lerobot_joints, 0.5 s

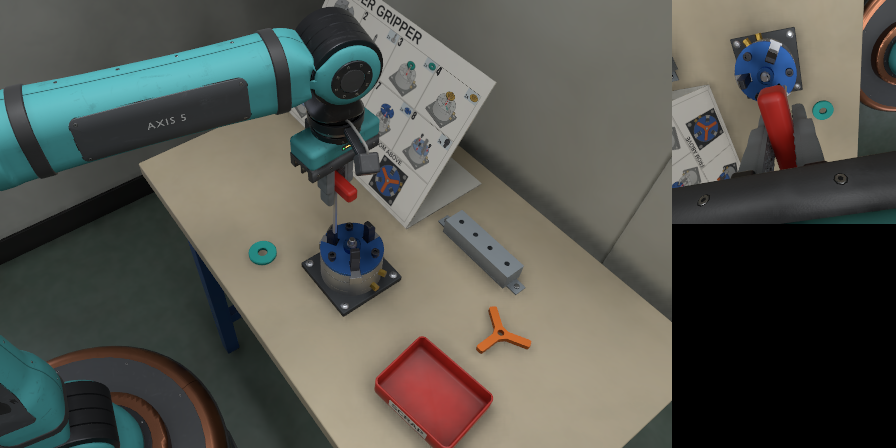R joints 3 -9 100 0 89 -106, 560 -25 227, 0 0 -100, -97 -22 0, 17. Camera 324 -507 840, 27 55 -79, 90 -44 0
{"j1.pos": 2.8, "j2.pos": -9.2, "j3.pos": 99.9, "j4.pos": -0.1, "j5.pos": 89.3, "j6.pos": -105.8, "grip.pos": 15}

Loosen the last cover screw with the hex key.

{"j1.pos": 1.7, "j2.pos": -8.1, "j3.pos": 98.9, "j4.pos": 0.0, "j5.pos": 89.1, "j6.pos": -36.0, "grip.pos": 0}
